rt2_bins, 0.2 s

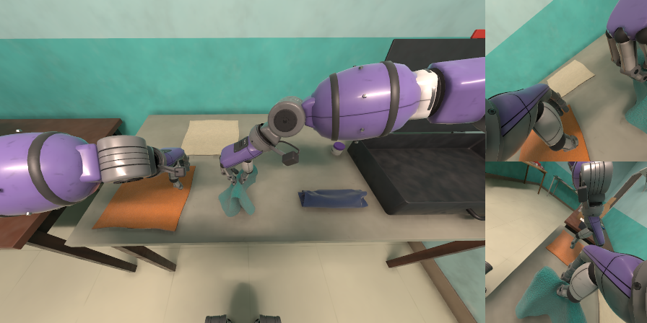R 422 18 144, 0 1 -100, -1 100 1, 3, tips 18 33 125, 23 51 126, 7 51 127, -13 47 121. L 448 181 123, 1 0 -100, -100 0 -1, 50, tips 15 -15 124, 21 -79 125, 4 -79 125, -13 -80 122. Base. Head 0 49. Camera 162 0 518, 66 0 -75, 0 -100 0

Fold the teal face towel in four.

0 130 135 131 128 128 128 255 128 128 128 128 128 128 128 128 128 128 128 128 128 128 128 128 128 128 123 128 128 128 128 128 128 128 128 128 128 128 128 128 128 128 128 128
